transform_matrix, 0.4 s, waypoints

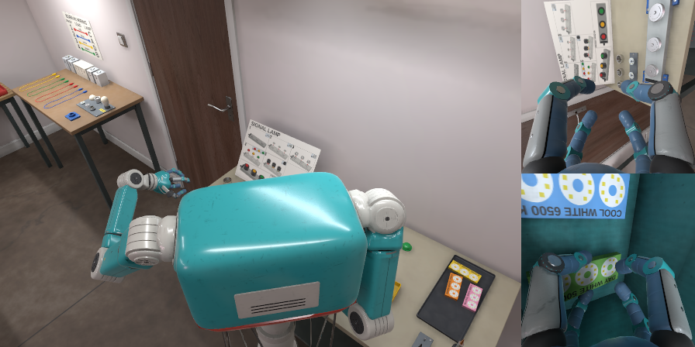R 234 -244 37, 32 -34 -89, -7 -94 33, 40, tips 0 -34 123, 20 0 119, 0 20 119, -36 0 123. L 511 269 316, 44 -69 -58, -82 -4 -57, 44, tips 0 29 123, 29 0 123, 0 -29 123, -29 0 123. Base. Camera -570 47 1237, 76 -6 -65, -13 -99 -7
right matrix: 0.945 -0.073 0.318 0.234 0.041 -0.940 -0.338 -0.244 0.324 0.332 -0.886 0.037; gripper: 0.040; thumb: 0.000 -0.034 0.123; index: 0.020 0.000 0.119; middle: 0.000 0.020 0.119; ring: -0.036 0.000 0.123
left matrix: -0.369 -0.819 0.439 0.511 -0.723 -0.044 -0.690 0.269 0.584 -0.572 -0.576 0.316; gripper: 0.044; thumb: 0.000 0.029 0.123; index: 0.029 0.000 0.123; middle: 0.000 -0.029 0.123; ring: -0.029 0.000 0.123
base: 0.000 0.000 0.000

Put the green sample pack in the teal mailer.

right matrix: 0.946 -0.073 0.317 0.234 0.041 -0.940 -0.338 -0.244 0.323 0.332 -0.886 0.027; gripper: 0.044; thumb: 0.000 -0.036 0.123; index: 0.023 0.000 0.119; middle: 0.000 0.023 0.119; ring: -0.039 0.000 0.123
left matrix: -0.369 -0.819 0.440 0.511 -0.723 -0.044 -0.690 0.269 0.584 -0.573 -0.575 0.316; index: 0.029 0.000 0.124; middle: 0.000 -0.029 0.124; ring: -0.029 0.000 0.124
